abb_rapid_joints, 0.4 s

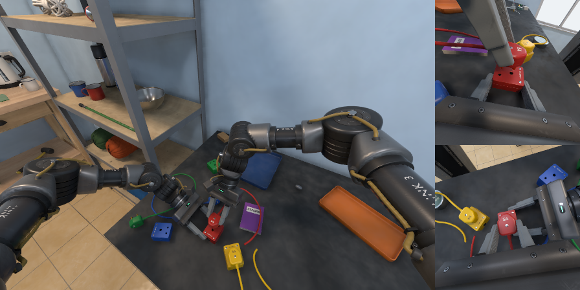R joints 91 5 -107 88 -60 29 -153, 422 21 884, -43 25 -87, 51 86 0, 37. L joints 71 30 -106 88 -32 40 -146, 416 46 819, -46 -77 -45, -86 51 0, 59. Torso joints 724. Base. Camera 135 4 1430, 77 3 -64, 4 -100 0
T_ROB_R: MoveAbsJ [90.8,5.4,-106.7,88.4,-60.3,28.5,-152.9], vmax, fine, tool0;
T_ROB_R: g_MoveTo 36.7;
T_ROB_L: MoveAbsJ [70.5,29.6,-106.5,87.8,-32.1,40.4,-146.4], vmax, fine, tool0;
T_ROB_L: g_MoveTo 59.1;
Set_torso [724.3];
Set_base [0.0,0.0,0.0];

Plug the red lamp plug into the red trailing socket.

T_ROB_R: MoveAbsJ [89.2,4.9,-108.0,86.5,-59.7,28.6,-154.5], vmax, fine, tool0;
T_ROB_R: g_MoveTo 1.0;
T_ROB_L: g_MoveTo 49.5;
